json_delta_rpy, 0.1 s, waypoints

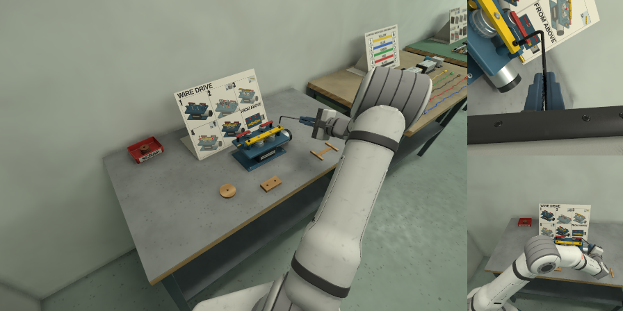R 664 -325 184, 89 34 -31, 41 -25 88, 4. Base. Camera 4 129 696, 70 -18 -69, -24 -97 0

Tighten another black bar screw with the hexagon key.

{"arm": {"position": {"x": -0.9, "y": 0.4, "z": -1.2}, "rotation": {"roll": -0.6, "pitch": 1.1, "yaw": 0.7}, "grip": 0.00}}
